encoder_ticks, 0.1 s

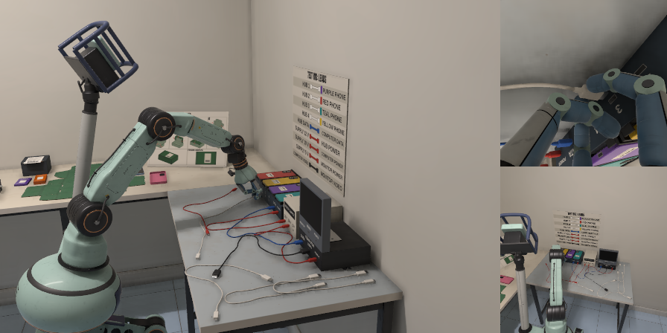R joints -24 25 81 -19 45 35, 594 217 19, 33 -1 -94, 94 0 34, 23, tips 0 28 100, 14 4 135, -14 5 135. Torso joints 74. Base. Camera 170 -1496 710, 22 93 -30, 97 -24 -2
1774,2336,2973,1831,2557,2442,23,0,28,100,14,4,135,-14,5,135,74,0,0,2048

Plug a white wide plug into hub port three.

1776,2342,2960,1839,2569,2438,8,0,28,100,3,3,129,-4,3,130,74,0,0,2048
